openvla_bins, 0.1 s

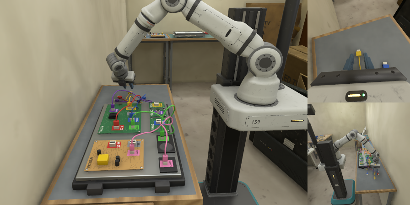R -137 -88 1218, 16 43 89, 97 7 -21, 30. Base. Camera 468, -1 -91 -41

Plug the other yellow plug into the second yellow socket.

128 130 131 128 128 128 69 128 128 128
